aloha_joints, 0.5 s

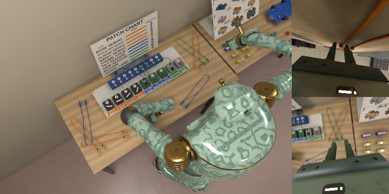R joints 79 94 -73 129 96 -75 56, 417 -402 249, 49 5 -87, 8 -100 -1, 26. L joints 76 15 -125 99 115 -145 55, 361 236 15, 17 80 -57, -98 20 0, 25. Torso joints 366. Base. Camera 35 424 1412, 29 -21 -93, -55 -83 1
[1.324, 0.267, -2.185, 1.726, 2.011, -2.528, 0.966, 0.23, 1.376, 1.641, -1.276, 2.257, 1.677, -1.315, 0.982, 0.24, 0.366, 0.000, 0.000, 0.000]

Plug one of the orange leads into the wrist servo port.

[1.323, 0.276, -2.179, 1.732, 2.002, -2.524, 0.955, 0.05, 1.377, 1.640, -1.276, 2.257, 1.678, -1.317, 0.983, 0.24, 0.366, 0.000, 0.000, 0.000]
